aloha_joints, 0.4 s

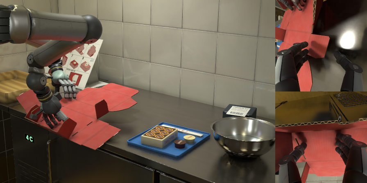R joints 85 8 -121 110 -70 -42 107, 462 -37 21, 45 -3 -89, 6 100 0, 82, tips 0 -51 145, 23 49 146, 0 49 147, -23 50 147. L joints 80 14 -128 30 -48 67 33, 645 161 47, -22 -60 -77, -2 79 -61, 71, tips 0 45 145, 23 -44 147, 0 -44 147, -23 -45 147. Torso joints 821. Base. Camera -558 -1325 632, 73 63 -28, 65 -76 0
[1.405, 0.250, -2.229, 0.527, -0.829, 1.163, 0.567, 0.57, 0.000, 0.045, 0.145, 0.023, -0.044, 0.147, 0.000, -0.044, 0.147, -0.023, -0.045, 0.147, 1.485, 0.147, -2.106, 1.928, -1.218, -0.726, 1.864, 0.65, 0.000, -0.051, 0.145, 0.023, 0.049, 0.146, 0.000, 0.049, 0.147, -0.023, 0.050, 0.147, 0.821, 0.000, 0.000, 0.000]

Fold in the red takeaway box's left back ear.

[1.395, 0.219, -2.252, 0.484, -0.801, 1.199, 0.596, 0.57, 0.000, 0.046, 0.145, 0.023, -0.044, 0.147, 0.000, -0.044, 0.147, -0.023, -0.044, 0.146, 1.482, 0.140, -2.109, 1.919, -1.225, -0.721, 1.864, 0.65, 0.000, -0.051, 0.145, 0.023, 0.049, 0.147, 0.000, 0.050, 0.147, -0.023, 0.049, 0.147, 0.821, 0.000, 0.000, 0.000]
